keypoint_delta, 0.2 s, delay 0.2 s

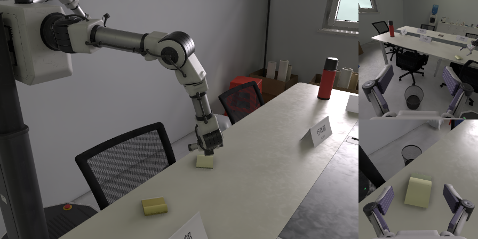R 114 629 1100, 0 63 78, 99 -12 10, 96. L -317 329 1842, 94 16 -31, -31 -5 -95, 96. Camera 1462, 1 42 91, 100 -2 0

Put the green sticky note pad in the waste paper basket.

R498517477518483525519510480 L500500500500500500500500500
